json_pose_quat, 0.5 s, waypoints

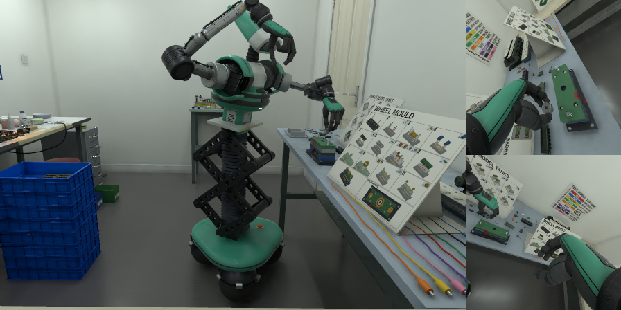R 334 -344 1203, 1 0 -100, 97 26 1, 24, tips 15 27 125, 23 66 126, 6 67 125, -10 40 66, -21 39 59. L 459 -16 929, 0 1 -100, -71 70 0, 18, tips 15 -29 125, 24 -63 126, 6 -61 125, -11 -43 56, -22 -42 51. Base. Camera 743 -1418 1164, -47 84 -26, 87 49 2
{"right": {"position": [0.334, -0.344, 1.203], "rotation": [0.004, 0.609, 0.794, 0.004], "gripper": 0.024, "thumb": [0.015, 0.027, 0.125], "index": [0.023, 0.066, 0.126], "middle": [0.006, 0.067, 0.125], "ring": [-0.010, 0.040, 0.066], "little": [-0.021, 0.039, 0.059]}, "left": {"position": [0.459, -0.016, 0.929], "rotation": [0.002, -0.385, 0.923, 0.003], "gripper": 0.018, "thumb": [0.015, -0.029, 0.125], "index": [0.024, -0.063, 0.126], "middle": [0.006, -0.061, 0.125], "ring": [-0.011, -0.043, 0.056], "little": [-0.022, -0.042, 0.051]}, "base": [0.000, 0.000, 0.000]}

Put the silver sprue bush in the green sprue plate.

{"right": {"position": [0.334, -0.344, 1.202], "rotation": [0.003, 0.609, 0.794, 0.004], "middle": [0.006, 0.066, 0.125]}, "left": {"position": [0.454, -0.086, 0.914], "rotation": [0.004, -0.384, 0.923, 0.001], "gripper": 0.004, "thumb": [0.016, -0.042, 0.121], "index": [0.022, -0.055, 0.124], "middle": [0.005, -0.058, 0.123], "ring": [-0.011, -0.043, 0.055]}}
